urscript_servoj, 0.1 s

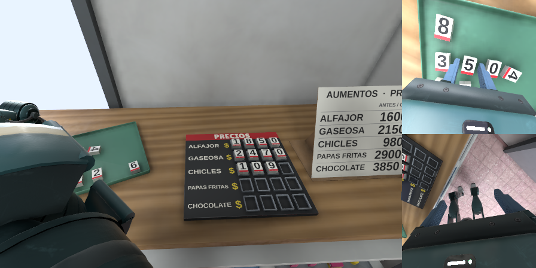R joints 112 38 -91 109 -69 96 -108, 396 -129 273, 0 0 -100, 0 -100 0, 110. L joints 96 124 -113 87 -99 60 27, 137 718 24, 11 19 -98, 87 -50 0, 42. Torso joints 420. Base. Head 40 40. Camera 94 55 508, 59 49 -64, 64 -77 0
servoj([1.9548, 0.6713, -1.5824, 1.9095, -1.2097, 1.6822, -1.8830]) # right
rq_move(0) # right
servoj([1.6809, 2.1645, -1.9738, 1.5232, -1.7232, 1.0542, 0.4667]) # left
rq_move(158) # left
set_torso([0.420])
set_base([0.000, 0.000, 0.0000])
set_head([0.6992, 0.6996])

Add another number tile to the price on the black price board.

rq_move(251) # left
set_base([0.000, 0.000, 0.0001])
